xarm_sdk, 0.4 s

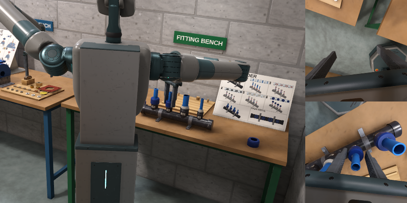R 397 -308 106, 0 0 -100, 88 47 0, 57. L 569 448 179, 0 0 -100, 0 -100 0, 128. Base. Camera -1213 -61 717, 93 -9 -35, -6 -99 8
right.set_servo_cartesian([396.6, -307.7, 105.6, -180.0, 0.0, 118.2])
right.set_gripper_position(377)
left.set_servo_cartesian([569.0, 447.7, 178.8, 180.0, 0.1, 0.0])
left.set_gripper_position(850)
base.move(0.0, 0.0, 0.0)

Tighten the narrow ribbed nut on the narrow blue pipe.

right.set_servo_cartesian([397.1, -308.6, 105.8, -180.1, 0.1, 180.4])
left.set_servo_cartesian([569.0, 447.8, 178.7, 180.0, 0.1, 0.0])
base.move(0.0, -0.1, 0.0)
